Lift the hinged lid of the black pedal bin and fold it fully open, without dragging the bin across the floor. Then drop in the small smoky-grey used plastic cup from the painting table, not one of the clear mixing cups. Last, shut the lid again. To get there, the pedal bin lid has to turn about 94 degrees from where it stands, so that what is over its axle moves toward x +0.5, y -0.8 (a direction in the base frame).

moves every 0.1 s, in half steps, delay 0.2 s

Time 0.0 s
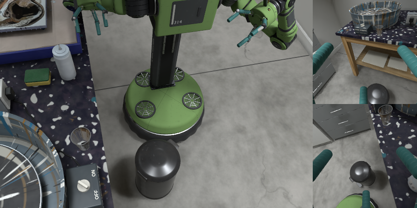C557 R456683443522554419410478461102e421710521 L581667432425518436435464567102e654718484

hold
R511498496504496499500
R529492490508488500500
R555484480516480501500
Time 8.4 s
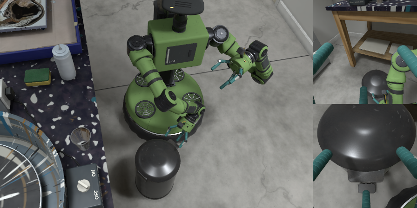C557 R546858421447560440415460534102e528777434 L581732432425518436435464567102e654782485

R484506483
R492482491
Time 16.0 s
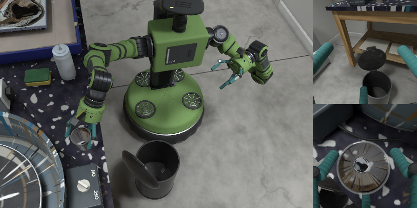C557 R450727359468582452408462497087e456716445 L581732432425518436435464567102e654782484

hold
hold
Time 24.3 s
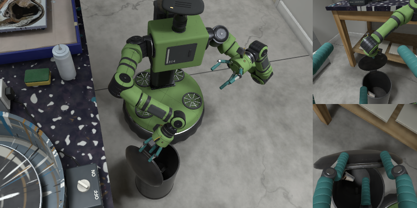C557 R511806382447576464416455530057e479739426 L581732432425518436435464567102e654782484

R585566595480498502500
R582578589482496502520
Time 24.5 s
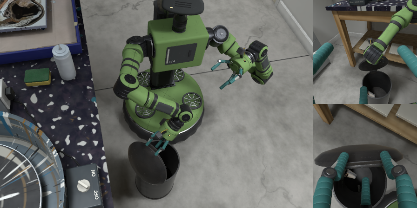C557 R518808390446574460416456533057e485740425 L581732432425518436435464567102e654782484

R574592583482494502500
R568604574482492502518
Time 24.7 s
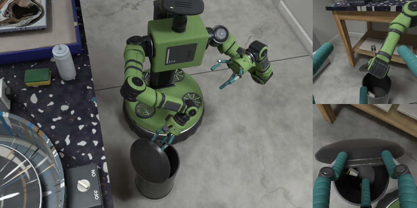C557 R525813398445571455416458535064e493743424 L581732432425518436435464567102e654782484

R556618562482490504500e603588515
R547626549485490505515
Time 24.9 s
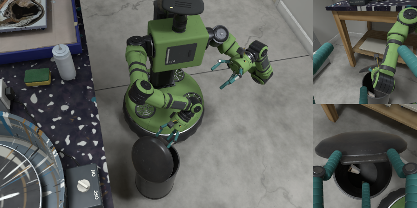C557 R531820405446568451416459536078e501748423 L581732432425518436435464567102e654782484

R534630534487488507500
R525628523491488506500
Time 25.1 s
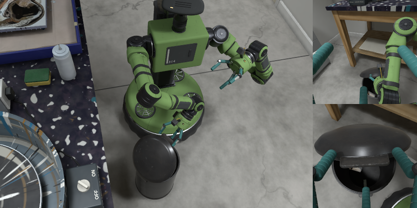C557 R535826409446566448416460536092e510755424 L581732432425518436435464567102e654782484

R517614513495490503500
R512594508498492500500
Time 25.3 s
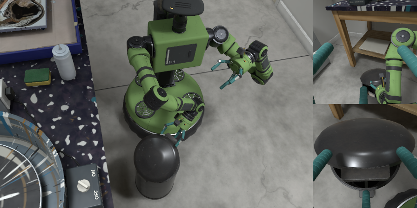C557 R539839414446562442416460536102e517763427 L581732432425518436435464567102e654783484

R507566505
R502544502
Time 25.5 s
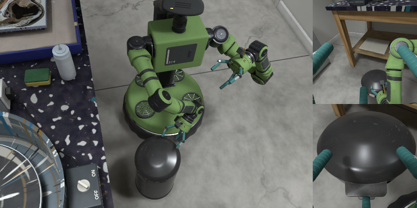C557 R540847415447560440416459534102e521771429 L581732432425518436435464567102e654782484

R500530502
R500520500
